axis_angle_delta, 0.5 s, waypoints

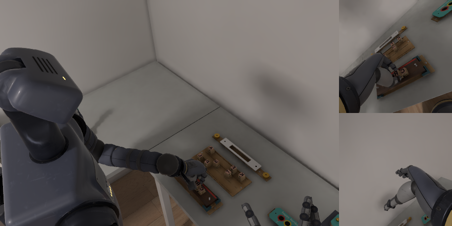R 418 -277 1305, 50 87 3, 85 -50 20, 96, tips 15 -12 123, 21 106 124, 4 106 125, -13 107 122, -28 104 102. L 429 118 873, 0 1 -100, -98 -20 0, 6, tips 15 -32 125, 16 -61 126, 6 -44 67, -10 -41 60, -22 -40 54. Camera 145 -516 1878, 24 70 -67, 90 -42 -12

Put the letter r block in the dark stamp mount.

right position: 0.0 0.0 0.0
left position: 0.1 -0.4 -1.1; rotation: -0.43 -0.88 -0.23 0.1; gripper: 0.0; thumb: 0.1 -0.6 -0.2; index: 0.1 0.5 -0.1; middle: 0.0 0.0 0.1; ring: 0.0 0.0 0.0; little: 0.0 0.0 0.0
